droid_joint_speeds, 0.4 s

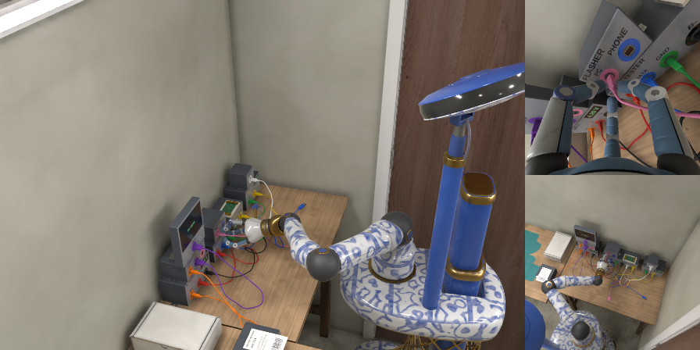R joints -58 81 -79 128 164 64 81, 649 -21 947, 94 -2 -34, -34 -3 -94, 21, tips 0 -20 146, 15 9 146, -16 9 146. Torso joints 507. Base. Camera 140 1453 2189, 20 -82 -54, -98 -21 -4

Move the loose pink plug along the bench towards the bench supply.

[-0.10, -0.10, -0.17, 0.13, -0.18, 0.04, 0.06, 0.84, 0.000, 0.006, 0.000, -0.008, -0.004, -0.003, 0.004, -0.001, 0.000, 0.002, 0.000, 0.000, 0.000]
